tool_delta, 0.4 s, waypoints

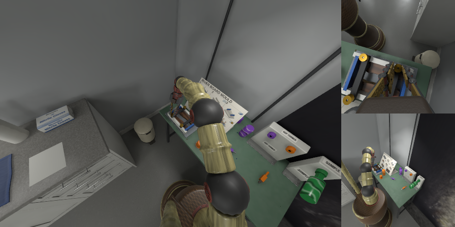R 18 777 514, -18 95 -26, -83 0 56, 25. Base. Camera 874, 0 84 55, 100 0 0

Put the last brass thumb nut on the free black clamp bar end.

R500500501500500501512 B500500501
